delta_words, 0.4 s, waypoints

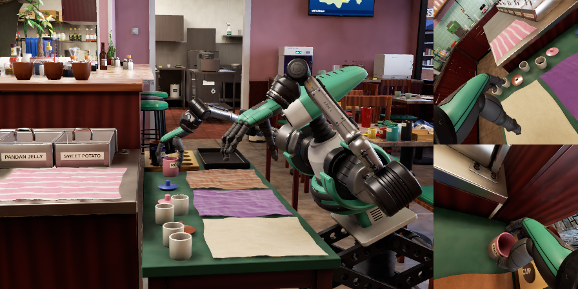R -159 388 1722, 0 100 -2, -95 1 31, 48, tips 15 13 124, 24 77 125, 6 76 125, -10 40 62, -21 40 56. L 83 237 1157, -1 100 0, 99 1 13, 96, tips 15 12 123, 21 -106 124, 4 -106 125, -13 -107 122, -28 -104 102. Base. Camera 432, 0 18 98, 100 -2 0

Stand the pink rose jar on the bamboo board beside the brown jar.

R right 3 up 14 away 1 close 15t501522496i499488498m500488497r500501496l500500498 L right 0 B500500500
